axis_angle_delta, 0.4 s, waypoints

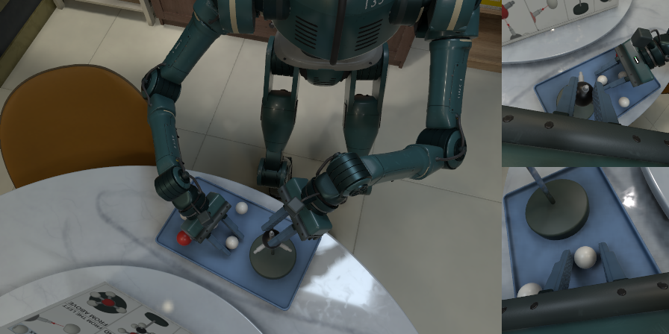R 516 -199 20, 36 60 -71, 86 -51 -1, 40. L 534 -100 174, 35 -62 -71, -88 -48 -1, 24. Base. Camera 787 -62 967, -45 -11 -89, -12 99 -6

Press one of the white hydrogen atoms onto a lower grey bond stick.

right rotation: -0.35 -0.05 -0.94 0.1; gripper: 0.0
left rotation: -0.26 -0.16 0.95 0.1; gripper: 0.0
base: 0.0 0.0 0.0
